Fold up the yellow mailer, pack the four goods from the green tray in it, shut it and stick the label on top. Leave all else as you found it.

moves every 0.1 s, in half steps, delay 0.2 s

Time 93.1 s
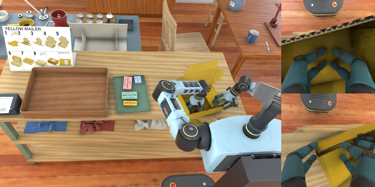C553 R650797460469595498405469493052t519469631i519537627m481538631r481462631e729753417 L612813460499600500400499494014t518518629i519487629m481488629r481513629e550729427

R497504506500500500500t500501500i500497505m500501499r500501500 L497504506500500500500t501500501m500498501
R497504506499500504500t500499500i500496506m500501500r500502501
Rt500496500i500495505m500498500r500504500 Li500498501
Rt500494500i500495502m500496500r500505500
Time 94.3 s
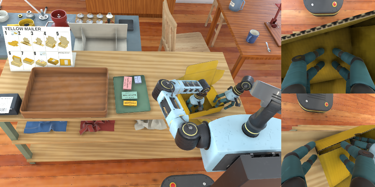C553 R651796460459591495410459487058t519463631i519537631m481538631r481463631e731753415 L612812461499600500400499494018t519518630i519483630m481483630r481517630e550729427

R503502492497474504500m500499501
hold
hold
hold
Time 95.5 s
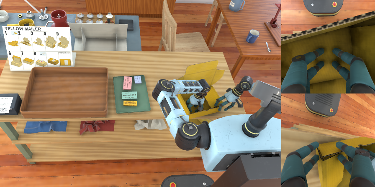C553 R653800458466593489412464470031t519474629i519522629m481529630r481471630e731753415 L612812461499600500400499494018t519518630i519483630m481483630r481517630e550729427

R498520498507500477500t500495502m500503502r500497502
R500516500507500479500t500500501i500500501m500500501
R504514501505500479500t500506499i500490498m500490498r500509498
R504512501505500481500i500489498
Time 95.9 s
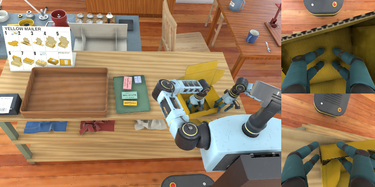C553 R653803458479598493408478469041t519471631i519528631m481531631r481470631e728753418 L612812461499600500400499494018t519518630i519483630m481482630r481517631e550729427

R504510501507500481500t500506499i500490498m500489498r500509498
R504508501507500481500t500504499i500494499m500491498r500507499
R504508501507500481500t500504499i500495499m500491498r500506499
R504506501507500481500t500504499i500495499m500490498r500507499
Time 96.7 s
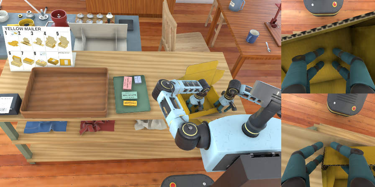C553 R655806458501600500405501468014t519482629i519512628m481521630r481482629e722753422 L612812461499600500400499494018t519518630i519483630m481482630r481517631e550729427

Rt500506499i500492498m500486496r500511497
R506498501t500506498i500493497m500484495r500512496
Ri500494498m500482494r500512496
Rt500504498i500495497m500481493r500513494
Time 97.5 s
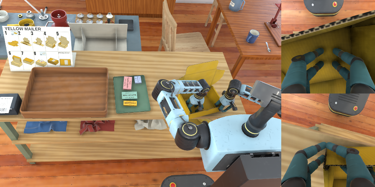C553 R656806459502600501405502468000t519490627i519502626m481518630r481487629e722753422 L612812461499600500400499494020t519518631i519482630m481482630r481518631e550729427

Rt500507497i500490495m500476489r500518491
Ri500490494m500475488r500519490
Rt500508496i500489493m500474488r500520490
Rt500509496i500488492m500473487r500521489
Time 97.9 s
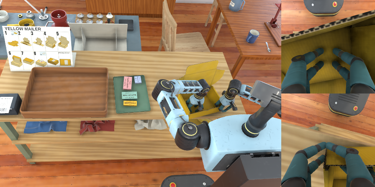C553 R656806459502600501405502468000t519490628i519502626m481518630r481487629e722753422 L612812461499600500400499494020t519518631i519482630m481482630r481518631e550729427

Rt500510495i500487492m500473487r500522488
Ri500486491m500473486r500523487
Rt500511495i500485491m500474486r500523487
Rt500515493i500481488m500475485r500525485
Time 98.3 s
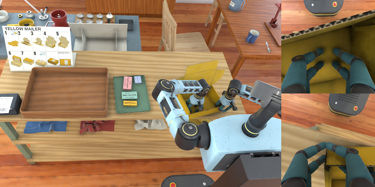C553 R656806459502600501405502468000t519491627i519501625m481512629r481490628e723753422 L612812461499600500400499494020t519518631i519482630m481482630r481518631e550729427

Ri500480487m500474484r500526484
Rt500516492m500473483r500527483
Rt500516491i500479485m500472482r500528482
Rt500517491i500478485m500471482r500529482
Rt500518491i500477484m500470481r500530481
Rt500518490i500476483m500470480r500531480
Rt500519489i500475481m500469478r500532478
Ri500474480m500468477r500532477
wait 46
R498502498
R498506498
R498510498
R498512498i500475481m500469478r500532478
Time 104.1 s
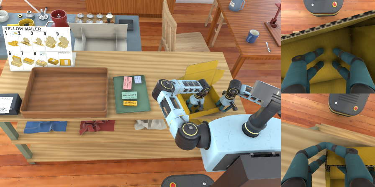C553 R656806459502600501405502468000t519492628i519501626m481509628r481490628e723753422 L612812461499600500400499494020t519518631i519482630m481482630r481518631e550729427

Rt500512493i500484489m500477486r500523486
Rt500497500i500505501m500497498r500503498
Rt500486503i500521505m500513502r500488502
Rt500485503i500522505m500516503r500485503
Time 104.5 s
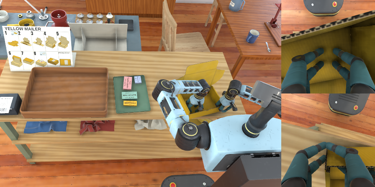C553 R656807459501600502405502468000t519491628i519501626m481509628r481490628e723753422 L612812461499600500400499494020t519518631i519482630m481482630r481518631e550729427

Rm500517503r500484503
Rm500509502r500492502
Rm500502501r500498501
Rm500499500r500501500
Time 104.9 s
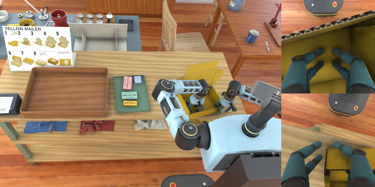C553 R656808459502600501405502468028t519477631i519521630m481524631r481476631e722754422 L612812461499600500400499494020t519518631i519482630m481482630r481518631e550729427

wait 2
R500484500t500502500i500497500m500496499r500504499
R498466500t500509498i500486496m500485496r500516496
R498440500t500503500i500495499m500495499r500506499
R496424499t500510497i500485495m500485495r500515495 L498502498
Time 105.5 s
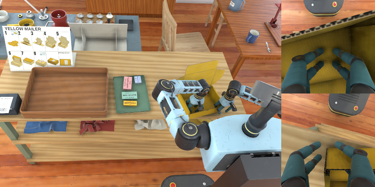C553 R656808459502600501405502468031t519476631i519523631m481524631r481476631e722753422 L612812461499600500400499494020t519518631i519482630m481482630r481518631e550729427

R495420503t500500501i500499501m500499501r500501501 L498482498
R492428511t500508498i500489497m500489497r500511497 L498454500500498500500
R487450530t500513495i500481491m500480491r500521490 L497416504500492500500t500501500i500498500m500498500r500502500
R483474550t500524487i500468478m500467478r500534477 L495392509500482500500t500501500i500498500
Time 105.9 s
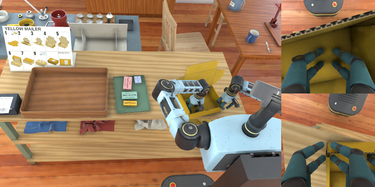C553 R656796459502600501405502468010t519485629i519511628m481512628r481488628e723750424 L612812461499600500400499494020t519519631i519482631m481482631r481518631e550729427

R478494564t500521488i500472480m500471479r500530479 L494386511500476500500
R478504567t500496504i500507506m500504504r500496504 L489396508500474500500
R479508558m500504505r500495505 L468428497500472500500
R485510544t500497504r500497504 L450460483500472500500e468430481
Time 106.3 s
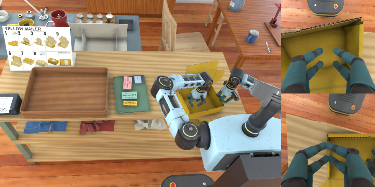C553 R653790467502600500405502468000t519492627i519501624m481505626r481496626e718747428 L611796463499600500401499486023t519520631i519480631m481480631r481520631e547721426

R490512527t500502501i500502503m500499502r500501502 L425488473500476500500e456414469
R494514513t500504501i500498502m500496501r500504501 L412502467e447436464
R499516504t500505500i500497501m500495500r500504500 L425524471e450486470
R500516500t500505500i500497500 L456548481
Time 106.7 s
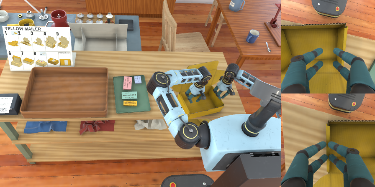C553 R650792475502600500405502468003t519489631i519508630m481509631r481492631e712747431 L604787461500600501404500471024t519520631i519480631m481480631r481520631e541711423

R500518498t500505497i500492496m500490495r500510495 L483560491498500502500
R502520498 L496556499t500498500i500502500m500501500r500498500
R502520498 L500540500t500495500i500505500m500504500r500496500e515512510
Rt500504499i500493497m500491496 L500524500e509500505
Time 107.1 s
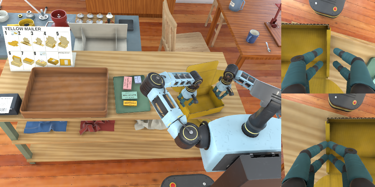C553 R650793476502600501405502468000t519494631i519505631m481506632r481494632e711747431 L595793458500600500405500468024t519520631i519480631m481480631r481520631e535710420

Lt500495500i500505500r500496500
R502516498 L502504500t500495500i500505500m500504500r500496500
R502514498 Li500505500r500496500
L502504502t500495500i500505500m500504500r500496500
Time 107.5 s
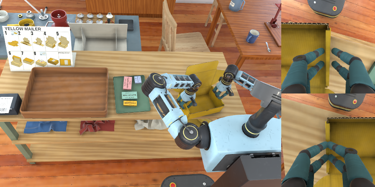C553 R650794476502600502405502468000t519494630i519504630m481506631r481494630e711747431 L594799457499600500405499468014t519515631i519484631m481483631r481516631e536711421

R502512498 Lt500497500i500505500m500504500r500496500
L500502500t500501500i500499500r500496500
Lm500504501r500496501
Lt500491497i500512495m500509497r500490496
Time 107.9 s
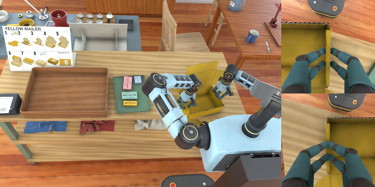C553 R650794476502600501405502468000t519494630i519505630m481506631r481494631e711747431 L594799458499600500405499468007t519511632i519488632m481487631r481512631e537711421

Lt500481491i500528485m500525487r500475486
Lt500473484i500539472m500537473r500463472
R503504496 L502496500t500473483i500540470m500538471r500463471
R501492492500502500500 L502490500m500537472
R501478492 L495488505i500539471r500464472
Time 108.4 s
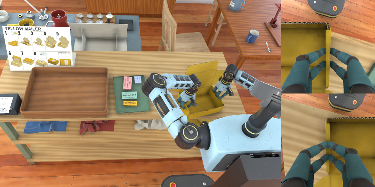C553 R650794476502600501405502468000t519494630i519505630m481506631r481494631e711747431 L594799458499600500405499468003t519509630i519490631m481489631r481509631e536711421

R501466492500502500500 L488492510500502500500
R514462490500504500500t500501498i500495497m500495497r500506497 L477494521500506500500
R534464489500508500500t500495499i500504499m500504499r500497499 L465498533500508500500
R565464487500514500500t500488500i500513500m500512500r500488500 L457498544500510500500
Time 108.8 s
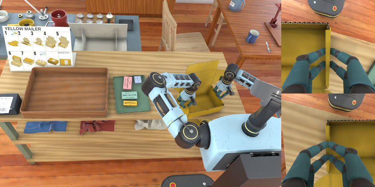C553 R650791475502600501405502469000t519493631i519505631m481506631r481494631e712746431 L594798459499600500405499469003t519509630i519490631m481490630r481509630e536711421

R593458485500520500500t500488501i500515501m500513500r500486500e571476474 L452498550500512500500
R612452482500524500500e586458466 L452498550502512500500
R618446481500524500500e589456457 L450498551502512500500
R606452481498522500500i500502500e573462458 L450498549502512500500
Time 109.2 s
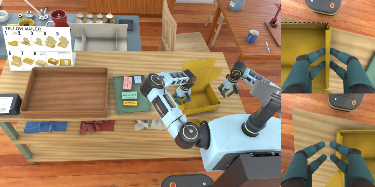C553 R659784474502600501403502476014t519484631i519514630m481514631r481486631e719744429 L587798466499600499403499474002t519509630i519490631m481490630r481509630e534712420

R585460484498518500500 L448498551502512500500
R556474490498512498500 L448498551502512500500
R527486494 L448498551502512500500
L450498549502512500500
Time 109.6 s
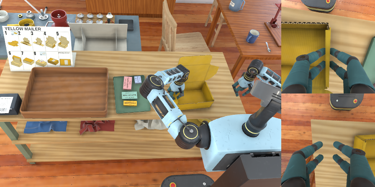C553 R678776471501600502401502489024t519480631i519520631m481520631r481480631e733737421 L579798474499600499402499482002t519509630i519490631m481490630r481508630e534714420

L451498547500512500500
L460498541500510500500
L469498532502508500500t500477486i500536474m500534476r500467477
L481498517t500489495i500518491m500517492r500484492
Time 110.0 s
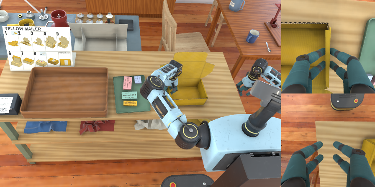C553 R681775471502600501400502491024t519480631i519520631m481520631r481480631e735736420 L570798484500600499401500489002t519509630i519490631m481490630r481508630e535716421

L491496507t500501500i500499500m500499500r500501500
Lt500503500i500497500m500497500r500503500
L498494498t500504500i500496500m500496500r500504500
Lt500509500i500492500m500492500r500509500
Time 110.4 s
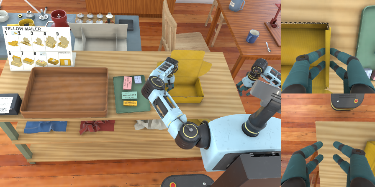C553 R681775471502600501400503491024t519480631i519520631m481520631r481480631e735736420 L566797488500600500400500493004t519510630i519489631m481489631r481509631e536718421

L500494498m500492500r500509500
L500474498i500495500m500495500r500507500
L500446498t500503500i500497500
L498436486t500513500i500487500m500488500r500514500
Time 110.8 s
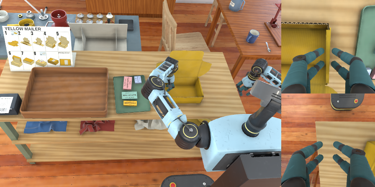C553 R681775470502600501400503491024t519480631i519520631m481520631r481480631e735736420 L566797488499600500400499492019t519518630i519482631m481482631r481517631e536717421

L493446465t500518500i500482500m500482500r500518500e473466480
L487458439m500484500e457464465
L480458418
L476454403t500503500
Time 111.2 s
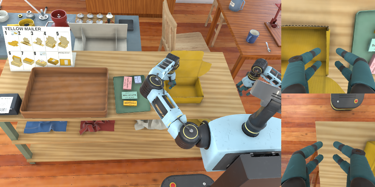C553 R681775471502600501400502491024t519480631i519520631m481520631r481480631e735736420 L566788486499600501400499492042t519529631i519472631m481472631r481528631e533713419

L475452395
L480458404
L483466421
L490478448
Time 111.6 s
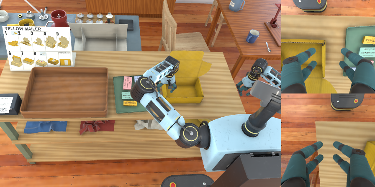C553 R681775470502600501400502491024t519480631i519520631m481520631r481480631e735736420 L562781472499600501400499492059t519538631i519463631m481463631r481537631e522707408

hold
L498496490
hold
hold
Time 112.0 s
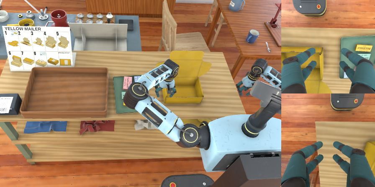C553 R681775470502600501400503491024t519480631i519520631m481520631r481480631e735736420 L560776461500600501400500492059t519538631i519462631m481462631r481537631e515706400

hold
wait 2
R503498496 L500498498
hold
hold
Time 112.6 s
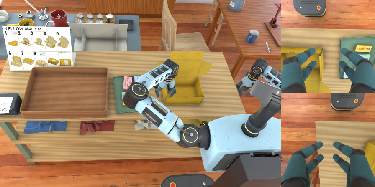C553 R681775470503600501400503491024t519480631i519520631m481520631r481480631e735736420 L560776461499600500400500492059t519538631i519462631m481462631r481537631e515706400

hold
hold
B504504500
B513513499
B524524499
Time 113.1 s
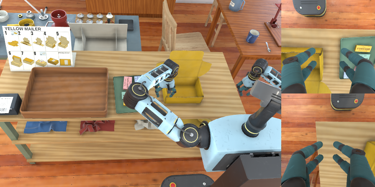C553 R681775470503600501400503491024t519480631i519520631m481520631r481480631e736736419 L560776461499600500400499492059t519538631i519462631m481462631r481537631e515706400

B534533498
B539539498
B540540498
B536536499
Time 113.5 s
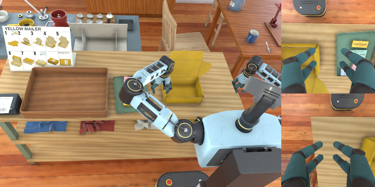C553 R673774477502600501400502491024t519480631i519520631m481520631r481480631e726736427 L551775469499600500400499493059t519538631i519462631m481462631r481537631e507706408

L505494491 B528528499
B517518499
hold
hold
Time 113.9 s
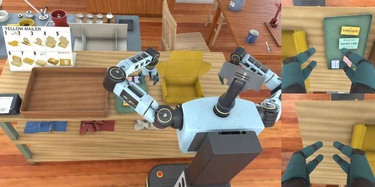C553 R656775492503600501400503492024t519480631i519520631m481520631r481480631e711736440 L534776484500600500400500493059t519538631i519462631m481462631r481537631e491706422

hold
hold
hold
hold
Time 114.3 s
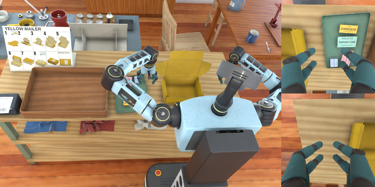C553 R656774492502600501400502492024t519480631i519520631m481520631r481480631e709736441 L534775484499600500400499493059t519538631i519462631m481462631r481537631e489705424

hold
hold
L485506506t500503500i500496500m500497500r500504500
L465516517500502500500t500504500m500496500r500505500
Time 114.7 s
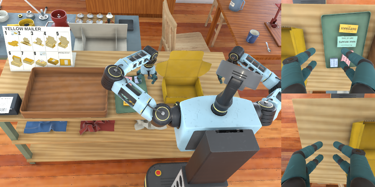C553 R655775493503600501400503492024t519480631i519520631m481520631r481480631e709736441 L533776485500600500400500493059t519538631i519462631m481462631r481537631e489706424

L432532536500506500500i500496500m500496500
L406542551500508500500
L386550560500510500500
L384552560502508500500
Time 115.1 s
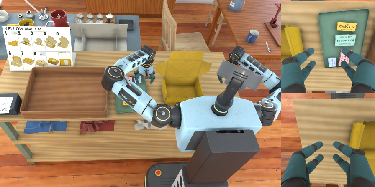C553 R655775493502600501400503492024t519480631i519520631m481520631r481480631e709736441 L529778487500600500400500494065t519541631i519459631m481459631r481541631e489707424

L402542548502508500500
L428530534
L461516520
hold
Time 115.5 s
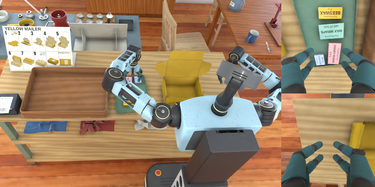C553 R655775493503600501400503492024t519480631i519520631m481520631r481480631e709736441 L510787497501600499400501500067t519542631i519458631m481458631r481542631e489712426

hold
L500498498
hold
L500502498
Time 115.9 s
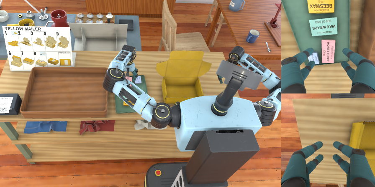C553 R655775493503600501400503492024t519480631i519520631m481520631r481480631e709736441 L505789500500600500400500501067t519542631i519458631m481458631r481542631e490714427

L500522498
L502546498500502500500
L502574498
L500590498
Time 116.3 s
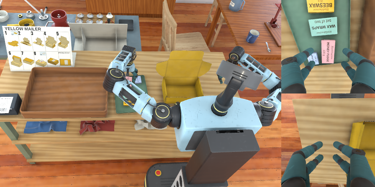C553 R655774493503600501400503492024t519480631i519520631m481520631r481480631e709736441 L505791500500600500400500501067t519542631i519458631m481458631r481542631e490714427

L500588498e517532523
L500574498
L500554498
L501538496t500493500i500506500m500506500r500493500
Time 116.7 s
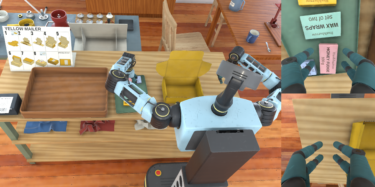C553 R655775493503600501400503492024t519480631i519520631m481520631r481480631e709736441 L505806500500600499400500502067t519542631i519458631m481458631r481542631e492720430

L500520498t500487500i500512500m500512500r500487500
L500510498i500512500m500512500
L500504498t500498500i500503500m500503500r500496500
Lt500492499i500514498m500514498r500487498
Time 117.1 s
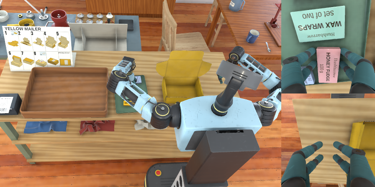C553 R655774493503600501400503492024t519480631i519520631m481520631r481480631e709736441 L505812500500600500400500502053t519533631i519465631m481465631r481535631e494723432

Lt500483496i500527493m500527493r500475494
L500502500t500477494i500534489m500534489r500467490
L500502502
Lt500479494
L500492502
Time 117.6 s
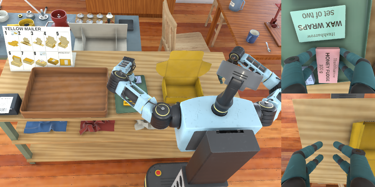C553 R655775493502600501400503492024t519480631i519520631m481520631r481480631e709736441 L505812500500600500400500502049t519532631i519467631m481467631r481532631e494723432

L500482500
L500466500
L501450496
L507428493500504500500
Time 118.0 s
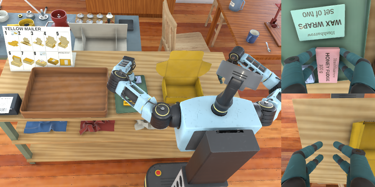C553 R655775493503600501400503492024t519480631i519520631m481520631r481480631e709736441 L505811501500600500400500502048t519531630i519467631m481467631r481532631e494723433

L518408488500508500500
L542408474500520500500
L571420458500530500500
L602442440500544500500
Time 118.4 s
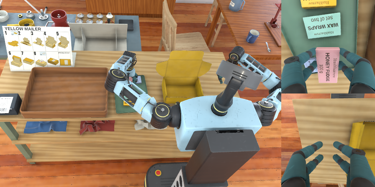C553 R655774493503600501400503492024t519480631i519520631m481520631r481480631e709736441 L506799500500600500400500504048t519531630i519467631m481467631r481532631e491718430

L624458427498554500500e496472489
L637470421498560500500e504476501
L641474420498562500500e516474515
L646478431498562500500
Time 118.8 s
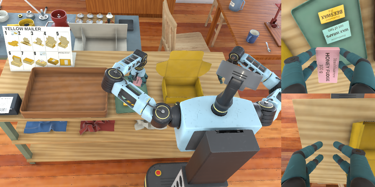C553 R655774493503600501400503492024t519480631i519520631m481520631r481480631e709736441 L523789490500600501405499530048t519531630i519467631m481467631r481532631e489712425

L650482443498564500500
L655488462498564498500
L661494479498564498500
L663496494498562498500
